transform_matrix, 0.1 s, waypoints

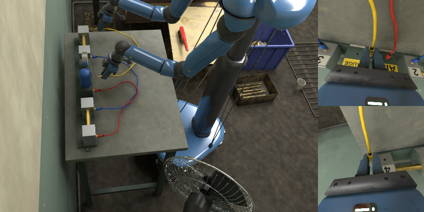R 560 -382 74, 42 0 -91, 0 100 0, 14. L 561 -20 74, 42 0 -91, 0 100 0, 14. Base. Camera 598 1066 1439, -18 -53 -83, -98 16 11
right matrix: -0.907 0.003 0.422 0.560 0.004 1.000 0.000 -0.382 -0.422 0.001 -0.907 0.074; gripper: 0.014
left matrix: -0.907 0.005 0.422 0.561 0.005 1.000 -0.001 -0.020 -0.422 0.001 -0.907 0.074; gripper: 0.014
base: 0.000 0.000 0.000

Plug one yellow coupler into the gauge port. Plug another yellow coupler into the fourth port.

right matrix: -0.906 0.009 0.422 0.565 0.008 1.000 -0.004 -0.369 -0.422 0.000 -0.906 0.069; gripper: 0.000
left matrix: -0.907 -0.002 0.422 0.566 -0.002 1.000 0.002 -0.033 -0.422 0.001 -0.907 0.068; gripper: 0.000
